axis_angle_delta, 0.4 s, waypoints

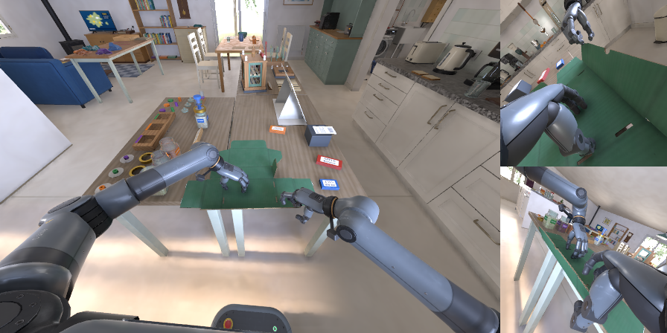R 450 -120 883, 11 36 -93, 69 64 33, 33, tips 17 13 110, 27 80 112, 6 44 75, -13 40 67. L 564 103 838, 1 -1 -100, -5 100 -1, 57, tips 13 -11 123, 27 -85 124, 6 -84 124, -16 -86 121. Base. Head 4 45. Camera 126 4 1420, 70 5 -71, 7 -100 0

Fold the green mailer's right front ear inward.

right position: 0.3 -0.2 -0.4; rotation: 0.57 0.47 0.67 1.9; gripper: 3.3; thumb: 0.0 0.0 0.0; index: 0.0 0.0 0.0; middle: 0.0 0.0 0.0; ring: 0.0 0.0 0.0
left position: -0.4 0.3 -2.1; rotation: -0.64 0.77 0.07 1.3; gripper: 5.9; thumb: 0.4 0.1 0.1; index: 0.0 -0.1 0.1; middle: 0.0 -0.1 0.1; ring: 0.0 0.0 0.0
base: 0.0 0.0 0.0
head: -0.1 0.1
